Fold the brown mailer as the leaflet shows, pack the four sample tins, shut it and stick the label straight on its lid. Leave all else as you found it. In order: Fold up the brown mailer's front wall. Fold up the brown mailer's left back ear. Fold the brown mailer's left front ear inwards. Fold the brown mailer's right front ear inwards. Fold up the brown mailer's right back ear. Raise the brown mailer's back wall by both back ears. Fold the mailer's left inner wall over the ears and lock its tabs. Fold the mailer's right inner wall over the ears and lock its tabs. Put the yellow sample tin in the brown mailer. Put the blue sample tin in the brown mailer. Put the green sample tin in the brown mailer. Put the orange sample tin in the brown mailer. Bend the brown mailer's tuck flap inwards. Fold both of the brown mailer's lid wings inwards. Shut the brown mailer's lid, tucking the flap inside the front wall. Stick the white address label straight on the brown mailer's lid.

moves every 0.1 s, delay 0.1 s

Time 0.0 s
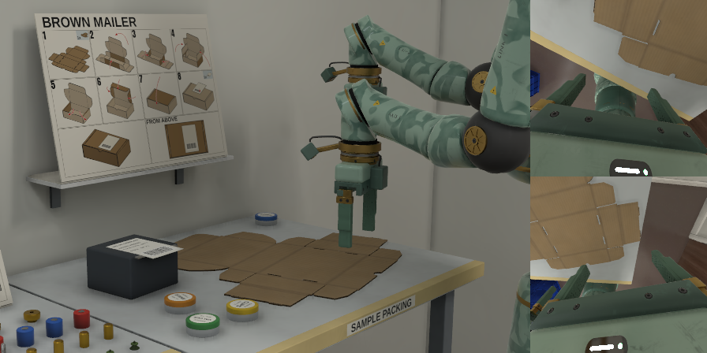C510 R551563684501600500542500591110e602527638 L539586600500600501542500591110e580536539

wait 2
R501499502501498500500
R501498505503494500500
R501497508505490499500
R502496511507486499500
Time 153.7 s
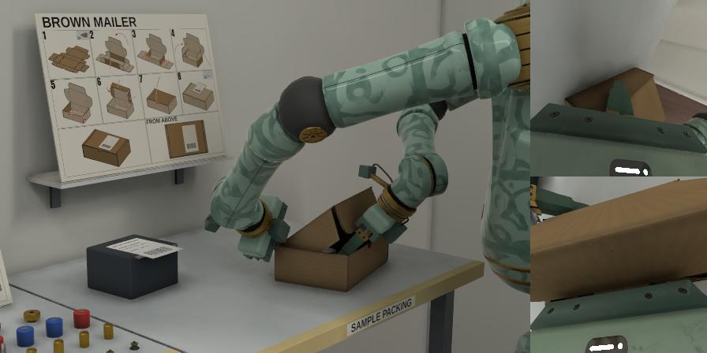C510 R539607640443576530546500589071e583538690 L512604644543558569531418549000e517528556

R500501500
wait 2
R500502501499500499500
R500504501499500497500
R500505501
R500504501499500498500
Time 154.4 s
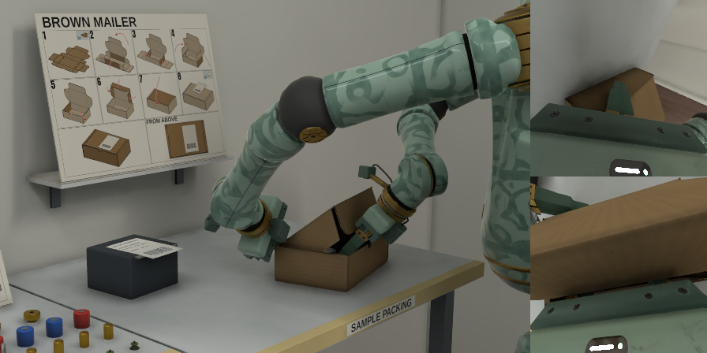C510 R539607640443577529546500589071e583538690 L512604644543558569531418549000e517528556

R500504501499500498500
hold
R500503501
hold
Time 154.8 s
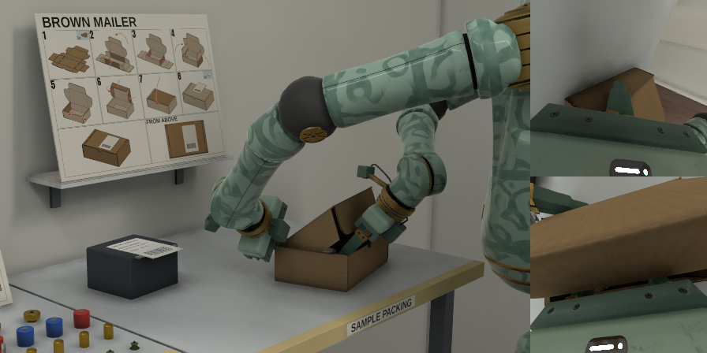C510 R539608640444578529546500589071e583538690 L512604644543557569531418549000e517528556

hold
R499503502
R497503503500500501500
R495503504501500503500
R494503504502500503500
R494503504502500503500
R494502504501500503500
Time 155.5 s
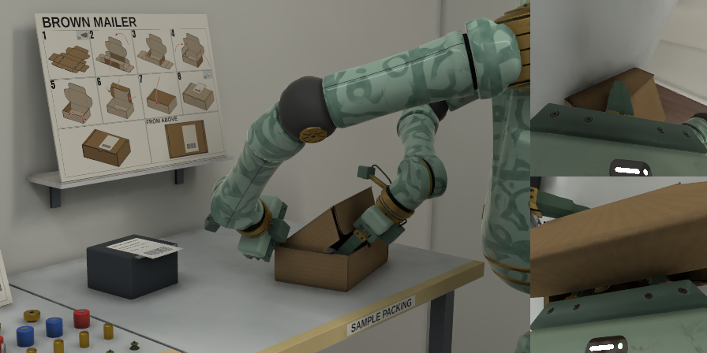C510 R538607641441574531546500589071e583539690 L512604644543558569531418549000e517528556

R494502504501501503500
R494502504502501503500
R494502504502500503500
R494502504502500503500
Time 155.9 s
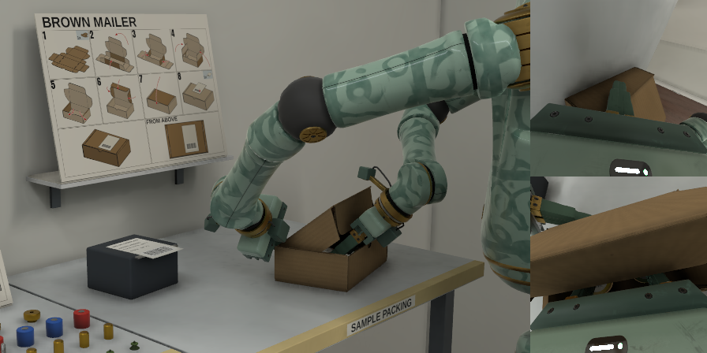C510 R536607642436570533546500589071e584540689 L512604644543558569531418549000e517528556

R495502504501500502500
hold
hold
hold
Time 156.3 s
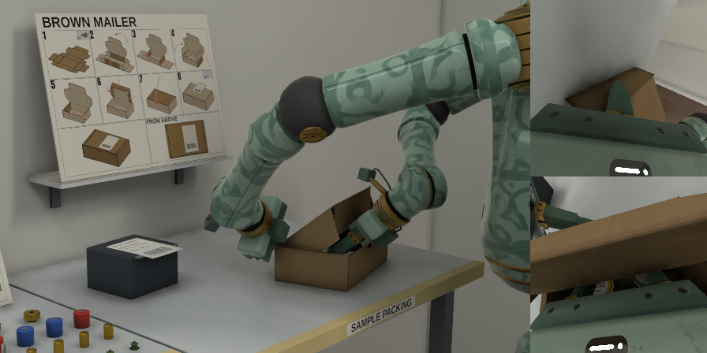C510 R534607643433566534546500589071e584541689 L512604644543558569531418549000e517528556

R500498501
R503494499e505503504
R511490495496500493500e509503508
R519489491494499487500e507499510
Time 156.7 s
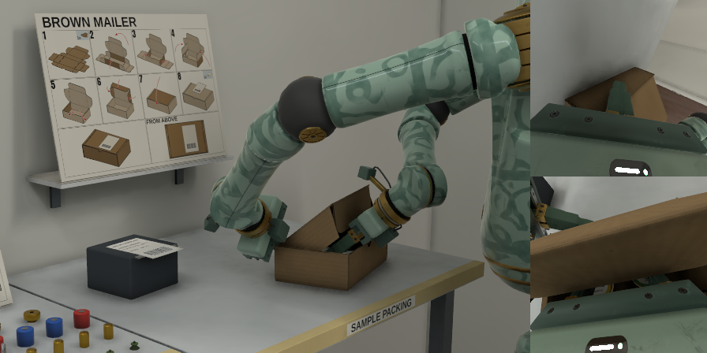C510 R535606643434567534546500589071e585541689 L512604644543557569531418549000e517528556

R521485490494499488500e503495508
R521482489496500492500e500495504
R521481489497500494500
R522483489496500492500
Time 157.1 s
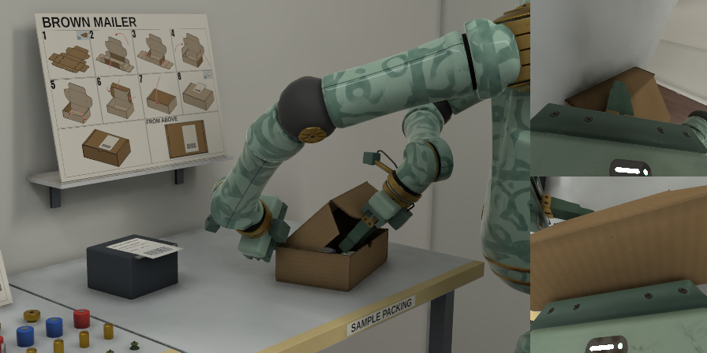C510 R543600639444578528545500589071e587540693 L512604644544558569531418549000e517528556

R524488488494500488500
R525493487492500484500
R523492488491500481500
R520487490491500481500
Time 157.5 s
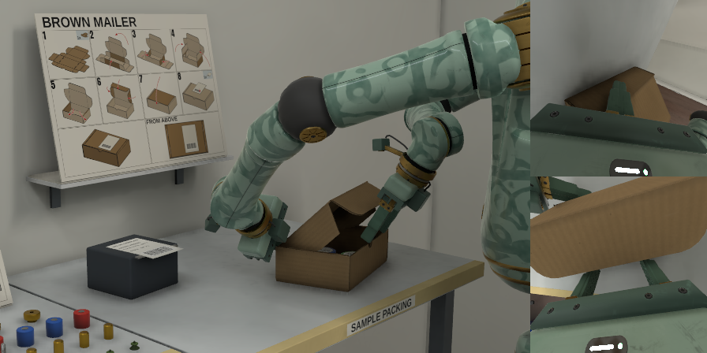C510 R553595634458588521545500589071e586538694 L512604644544557569531418549000e517528557

R514481493492500483500e492475506
R509476495493500486500e491472507
R505477497495500490500
R503481498496500493500
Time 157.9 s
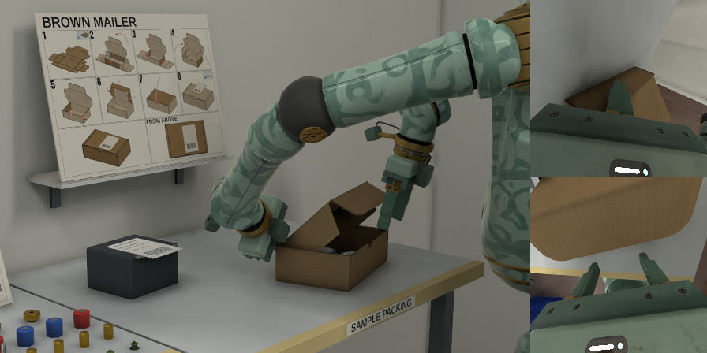C510 R559587631480597510545500589071e584530696 L512604644544557569531418549000e517528557

R501489500498500496500
R501496500
hold
hold
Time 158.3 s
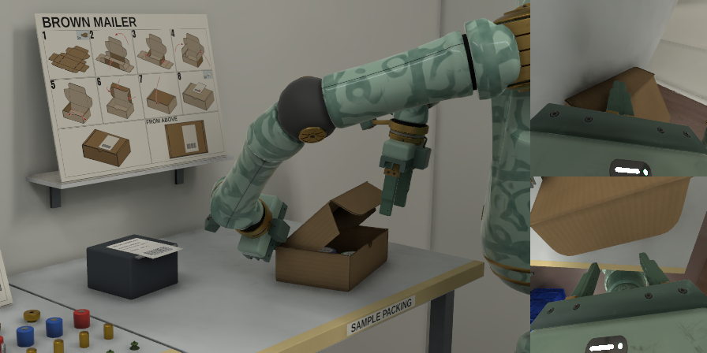C510 R559582631487599507545500589071e583525697 L512604644544558569531418549000e517528556

hold
R500484501499487498500
R500470503498474496500
R497469504498469495500e507490510
R494478505498469495500
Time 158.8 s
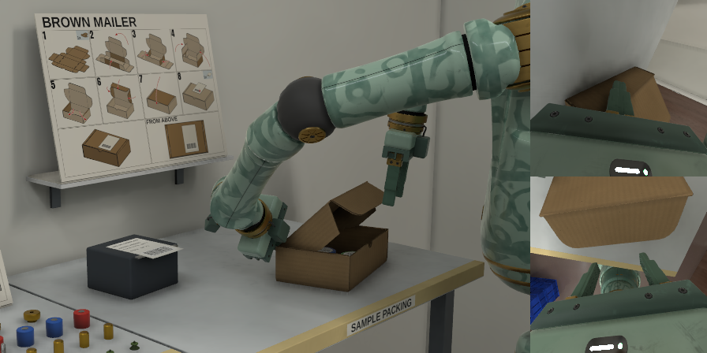C510 R559576631488599503528500596071e584522699 L512604644544557569531418549000e517528556

R490485505497468496500
R488489506497468496500
R487492506498468496500
R488494506498469495500e499507497
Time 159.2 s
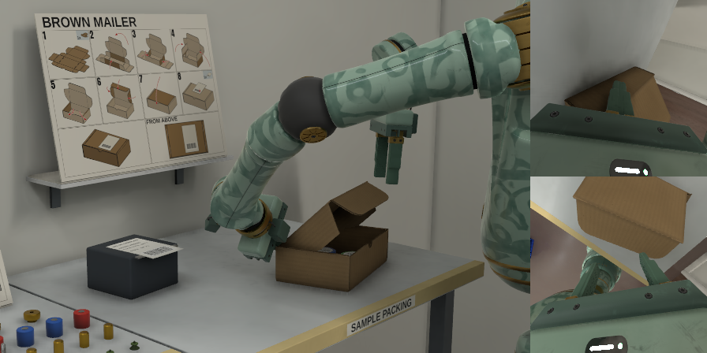C510 R555569633495600495481504598071e587522702 L512604644544557569531418549000e517528557

R487497506498469495500e498510495
R486500507498468496497e497510494
R486503507498468496500e495509492
R486506507498469496500e495510491
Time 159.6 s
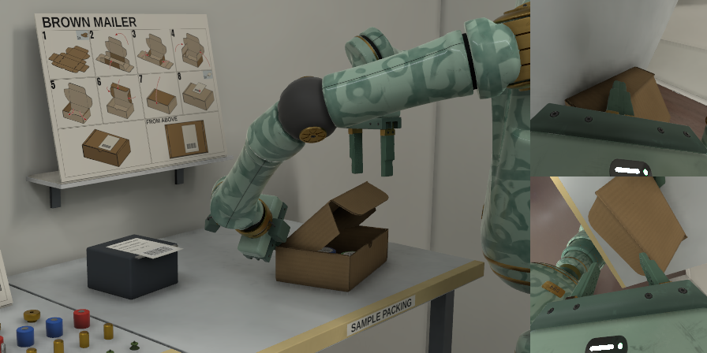C510 R549567636506599491439510579068e586525700 L512604644544558569531418549000e517528557

R487513506498472497500e496515488
R489521506498476498500
R493526504499485499500
R498525502
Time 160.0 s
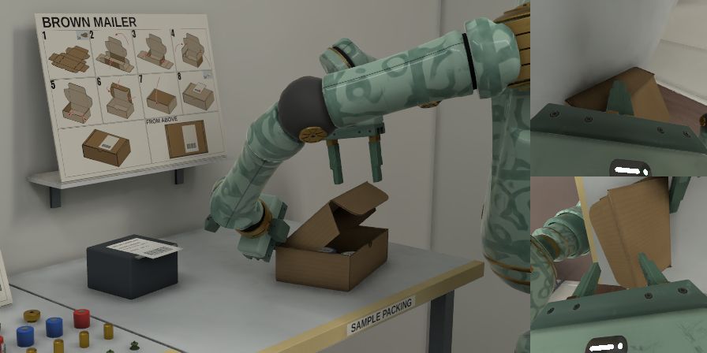C510 R544573639515599492413517547068e584532695 L512604644544558569531418549000e517528557

R500516500
hold
hold
R501500500
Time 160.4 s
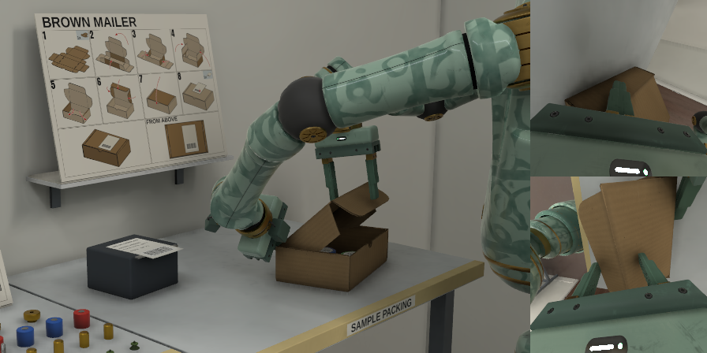C510 R543580639515598492411517543068e586537694 L512604644544558569531418549000e517528557

R501501500501500501493
R499503499504501506500 L501500499
R497505498506501512496 L502500499
R498505498506500512500
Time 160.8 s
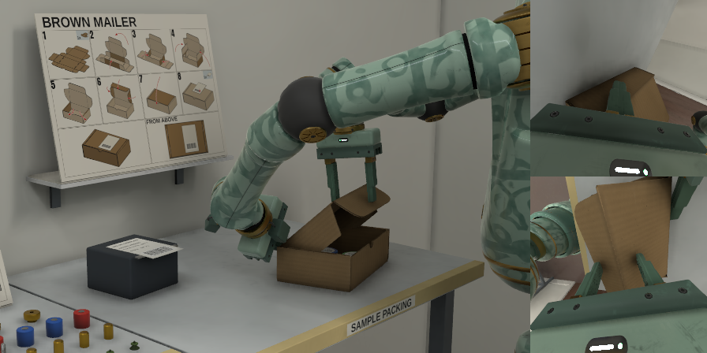C510 R543581639509599496411510544060e586537694 L512604644544558569531418549000e517528556

R500506498505500509494e505511498 L501499500
R499506500505500511500
R497507501507500514490
R496507502508500516491
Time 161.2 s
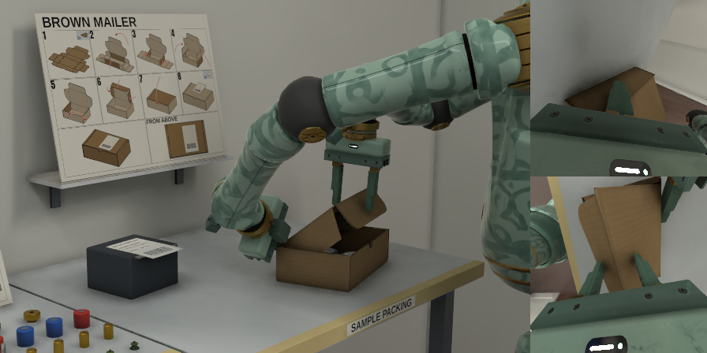C510 R542584639492600504411491544045e588542693 L512604644544558569531418549000e517528556

R495506503508500517490
R493506503508500517500
R492506504508500516500
R495504502505500510500
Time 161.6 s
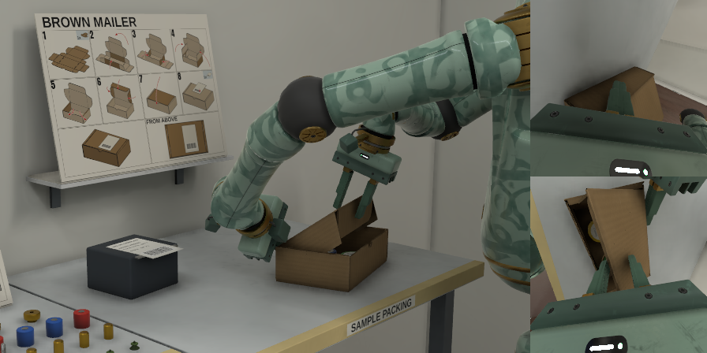C510 R540586640469594515416465541035e592547693 L512604644543558569531418549000e517528556

R498502501
R501504500501500502500e504507498
R502509500501500502507
R503512499
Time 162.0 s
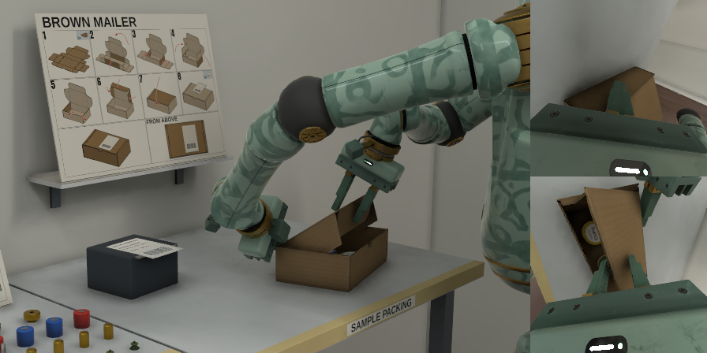C510 R539588640462591518419458540035e594550692 L512604644543557569531418549000e517528556

R503513499500501499515
R503513499498500496500
R502511499497500494500
R501508499497500495500
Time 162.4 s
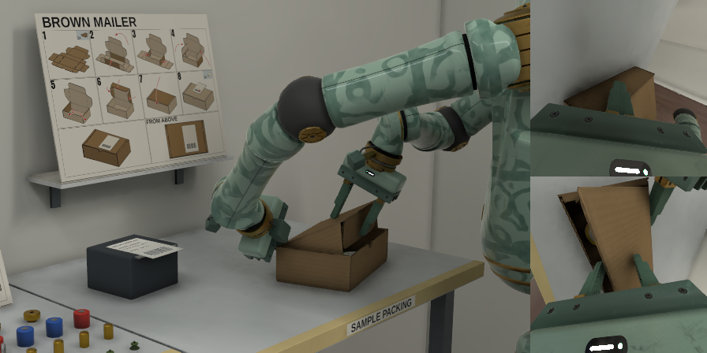C510 R540593640465592517417461540052e596553692 L512604644543558569531418549000e517528556

R501504499
hold
hold
R505502498498500496500
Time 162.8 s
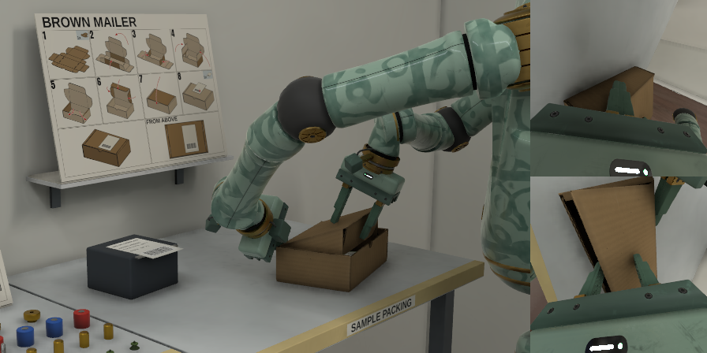C510 R541594640467593516417463541052e596553692 L512604644543558569531418549000e517528556

R509503496497500493518
R511503495496500492500
R511503494496500492534
R507506496496500492500
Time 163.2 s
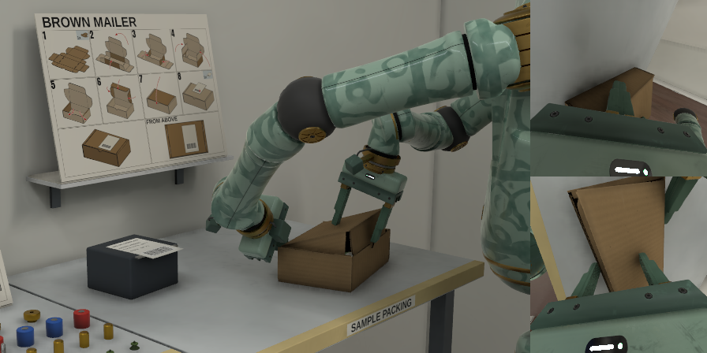C510 R544595638475596512414472543084e596553692 L512604644544558569531418549000e517528556

R504511498496500493500
R503514499497500493500
R502513499497500494500
R501508499498500496500
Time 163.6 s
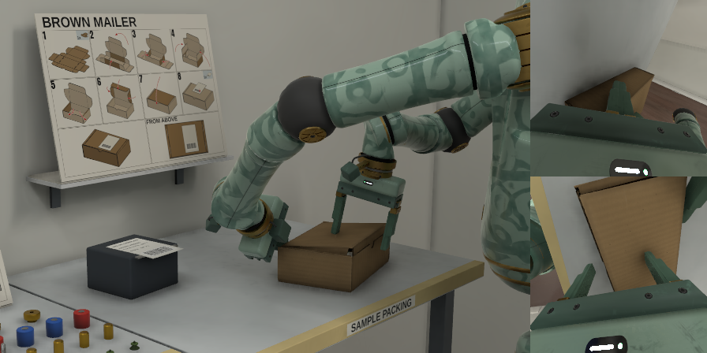C510 R546599637485599508412483543088e596553691 L512604644544558569531418549000e517528556

hold
hold
R500502500
R500503500
R501504500
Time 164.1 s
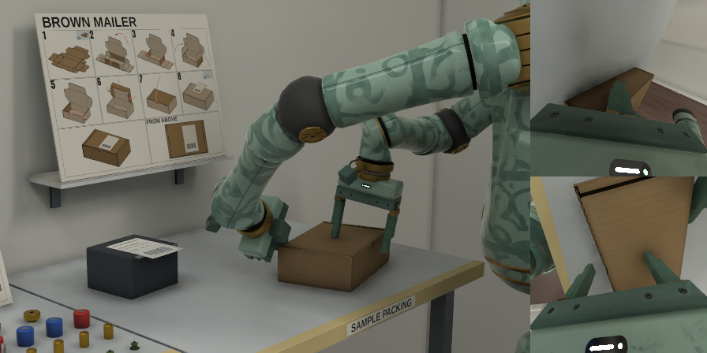C510 R546601637487599507411485544088e596554691 L512604644544558569531418549000e517528556

R501504500
R500505500
hold
hold
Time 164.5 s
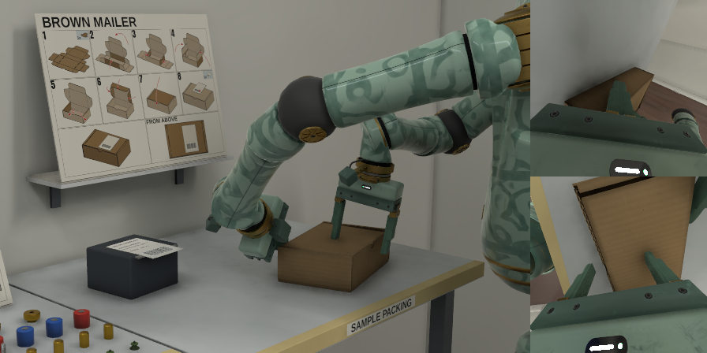C510 R546601637486599507411484544088e597554691 L513604644544558569531418549000e517528556

hold
R501484504498507498493 L497475500500500500510
R501467509497514498480 L494450498501499500500
R499468514497522498500 L495444485504495499500
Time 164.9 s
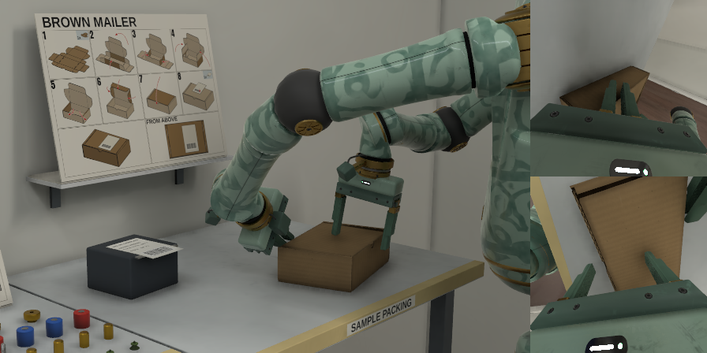C510 R546597638487599507415485550074e596553691 L512597644543557570531418548010e516525555

R499481517496529498486 L500453470507490498500
R497489519496532499500 L498468457511484497500
R497491519496532499487e504489511 L491481450513480496506
R497492520496532499500e505490511 L474490452514479495500
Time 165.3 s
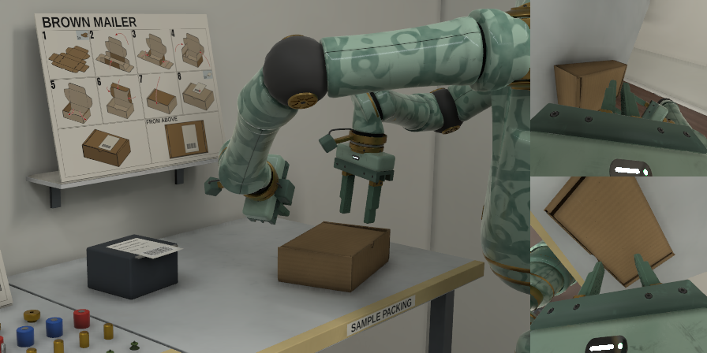C510 R545589646491599506442490581042e594544698 L510580630531548582520412543016e512513532

R497492520496532499486e505489511 L457493458514480496504
R497492520496532499500e505489511 L448495462513480496500
R497492520497532499487e505489511 L445496464512481496505
R498492519497532499500 L444496464512481497500
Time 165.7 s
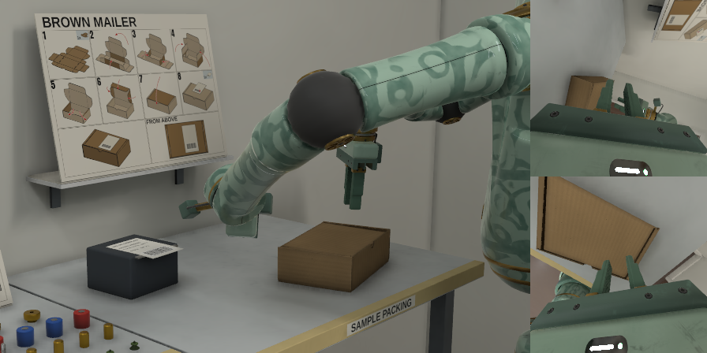C510 R543586654495600503486496599015e596540702 L493577613507529595504404529025e519523508

R497492519496532499486 L444496465512481497504
R497492519496532500500 L445500465512481497500
R497493518497530500500 L449508467511482498500
R499496511498518499500 L466524477508487498500
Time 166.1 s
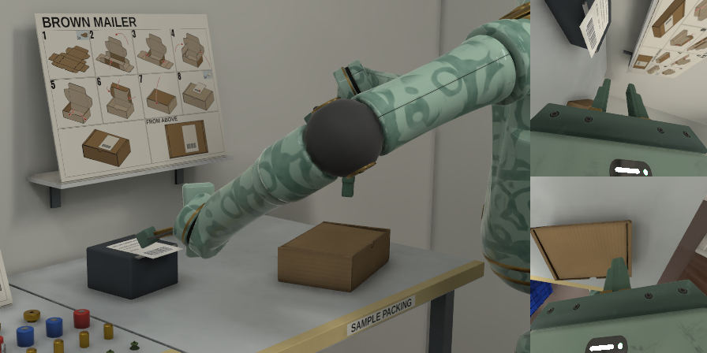C510 R542583662497600500534501594000e599535707 L469577598482513598494401512029e524530503

R499498504 L484536488
R500499501500501500500 L495527496501497500500
L499511499
hold
